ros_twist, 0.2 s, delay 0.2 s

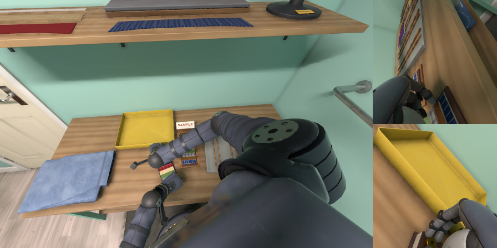R 483 -163 46, 3 -7 -100, 93 -37 5, 12, tips 15 33 124, 24 59 125, 6 60 125, -10 40 60, -21 40 55. L 317 -144 24, 49 -15 -86, 30 95 1, 35, tips 15 -12 124, 15 -81 125, 6 -43 74, -10 -40 66, -21 -39 60. Base. Head -42 52. Camera 105 -50 797, 46 -41 -79, -67 -74 0

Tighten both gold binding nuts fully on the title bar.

right_twist: {linear: {x: -0.003, y: -0.002, z: 0.002}, angular: {x: 0.00, y: 0.00, z: -0.17}}
right_gripper: {position: 0.000}
right_thumb: {thumb_x: 0.000, thumb_y: 0.016, thumb_z: -0.010}
right_index: {index_x: -0.001, index_y: -0.005, index_z: -0.005}
right_middle: {middle_x: 0.000, middle_y: -0.005, middle_z: -0.005}
right_ring: {ring_x: 0.000, ring_y: 0.005, ring_z: -0.003}
right_little: {little_x: -0.001, little_y: 0.004, little_z: -0.006}
left_twist: {linear: {x: 0.000, y: 0.000, z: 0.000}, angular: {x: 0.00, y: 0.00, z: 0.00}}
left_gripper: {position: 0.020}
left_thumb: {thumb_x: 0.000, thumb_y: 0.000, thumb_z: 0.000}
left_index: {index_x: 0.000, index_y: 0.000, index_z: 0.000}
left_middle: {middle_x: 0.000, middle_y: 0.000, middle_z: 0.000}
left_ring: {ring_x: 0.000, ring_y: 0.000, ring_z: 0.000}
left_little: {little_x: 0.000, little_y: 0.000, little_z: 0.000}
cmd_vel: {linear: {x: 0.000, y: 0.000}, angular: {z: 0.00}}
head: {pan: 0.00, tilt: 0.00}
